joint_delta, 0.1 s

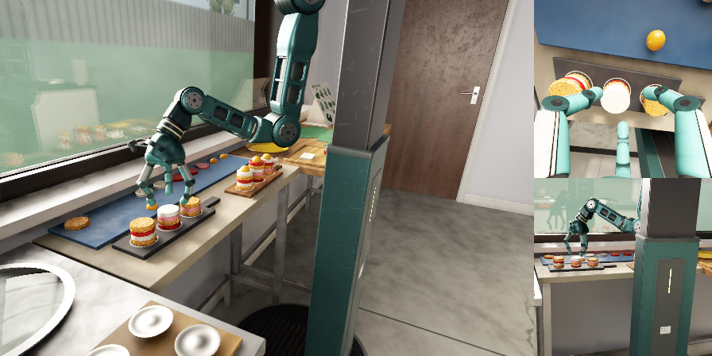R joints -53 -1 116 13 -77 162, 273 293 85, 0 1 -100, -31 -95 -1, 67, tips 0 -42 152, 36 21 153, -36 21 153. Torso joints 763. Base. Camera -292 851 426, 43 -83 -35, -88 -47 4

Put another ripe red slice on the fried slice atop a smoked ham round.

R594491518546468433501t500500500i501500500m499500500 B500500500
